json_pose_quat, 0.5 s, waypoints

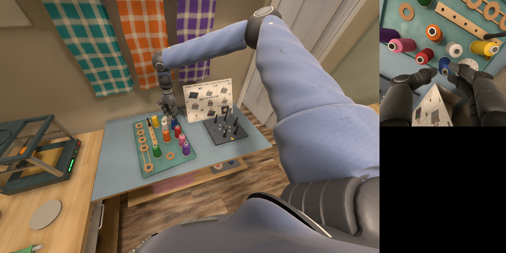R 803 -112 173, -1 -1 -100, 87 49 -1, 23, tips 0 -24 176, 15 22 178, -15 22 178. Base. Camera 134 -30 764, 65 -21 -73, -31 -95 0
{"arm": {"position": [0.803, -0.112, 0.173], "rotation": [0.001, -0.503, -0.864, 0.006], "gripper": 0.023, "thumb": [0.000, -0.024, 0.176], "index": [0.015, 0.022, 0.178], "middle": [-0.015, 0.022, 0.178]}, "base": [0.000, 0.000, 0.000]}

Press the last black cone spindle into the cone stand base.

{"arm": {"position": [0.893, 0.049, 0.145], "rotation": [0.001, -0.615, -0.788, -0.001], "gripper": 0.024}}
